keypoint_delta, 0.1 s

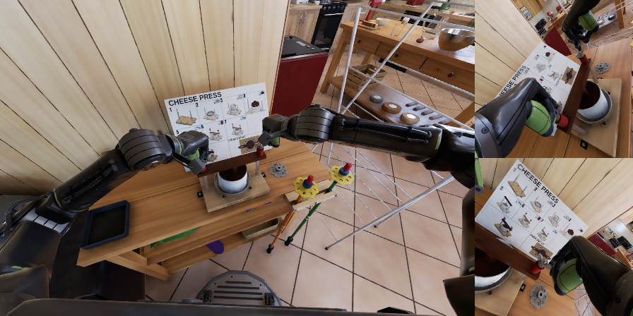R 99 398 417, -6 98 20, -34 -21 92, 0, tips 21 44 80, 16 52 126, 6 43 75, -10 40 66, -22 39 59. L -102 402 347, 10 98 19, -42 22 -88, 0, tips 21 -44 81, 17 -48 125, 6 -44 75, -10 -40 66, -22 -39 60. Base. Head 2 49. Camera 603, 0 75 66, 100 0 0

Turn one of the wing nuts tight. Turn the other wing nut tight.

R498500483500500499500500499t500500500i500497499m500500500r500500501l500500500 L496500482497501496501499504t500500500i499498501m500500500r500500500l500500501 B500500500 E499500
